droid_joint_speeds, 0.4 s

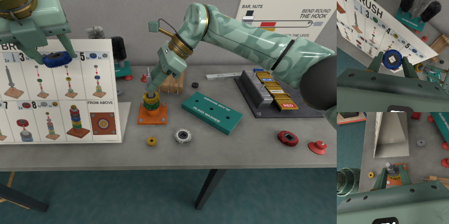R joints 107 12 -83 62 -87 85 -79, 612 54 139, -12 63 -77, 98 19 0, 32. L joints 152 47 -111 114 -121 108 54, 542 248 264, 46 20 -86, 44 -90 3, 52. Torso joints 183. Base. Head 0 46. Camera 220 0 415, 70 0 -72, 0 -100 0

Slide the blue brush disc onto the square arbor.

[-0.12, 0.02, -0.02, 0.03, -0.02, -0.11, 0.00, 0.75, 0.00, 0.00, 0.00, 0.00, 0.00, 0.00, 0.00, 0.56, 0.000, 0.000, 0.000, 0.000, 0.00, 0.00]
